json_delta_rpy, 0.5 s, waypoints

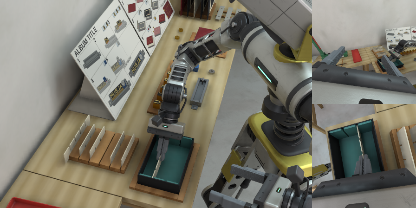R 366 -80 43, 29 42 -86, 82 -57 0, 2. L 356 286 357, 67 -73 -14, -74 -62 -28, 110. Base. Camera 687 748 1051, -25 -71 -66, -95 31 4

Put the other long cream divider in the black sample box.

{"right": {"position": {"x": -0.2, "y": -0.9, "z": -0.4}, "rotation": {"roll": -0.6, "pitch": 0.6, "yaw": 0.1}, "grip": 0.21}, "left": {"position": {"x": 0.1, "y": 0.0, "z": 0.0}}, "base": {"forward": -0.2, "left": 0.0, "turn_left": 0.0}}
